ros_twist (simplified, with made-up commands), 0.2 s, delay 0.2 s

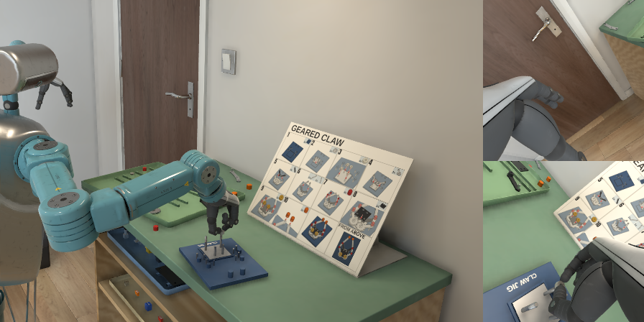R 398 -568 53, 0 0 -100, 100 5 0, 2, tips 18 34 107, 18 57 109, 7 44 67. L 491 392 205, 0 0 -100, -99 15 0, 96, tips 15 12 123, 21 -106 124, 4 -106 125. Base. Camera -386 -1287 574, 73 62 -30, 66 -75 5

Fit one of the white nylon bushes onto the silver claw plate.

right_twist: {linear: {x: -0.001, y: 0.000, z: -0.002}, angular: {x: 0.00, y: 0.00, z: 0.00}}
right_gripper: {position: 0.000}
right_thumb: {thumb_x: 0.000, thumb_y: 0.000, thumb_z: 0.000}
right_index: {index_x: 0.000, index_y: 0.000, index_z: 0.000}
right_middle: {middle_x: 0.000, middle_y: 0.000, middle_z: 0.000}
left_twist: {linear: {x: 0.000, y: 0.000, z: 0.000}, angular: {x: 0.00, y: 0.00, z: 0.00}}
left_gripper: {position: 0.096}
left_thumb: {thumb_x: 0.000, thumb_y: 0.000, thumb_z: 0.000}
left_index: {index_x: 0.000, index_y: 0.000, index_z: 0.000}
left_middle: {middle_x: 0.000, middle_y: 0.000, middle_z: 0.000}
cmd_vel: {linear: {x: 0.000, y: 0.000}, angular: {z: 0.00}}
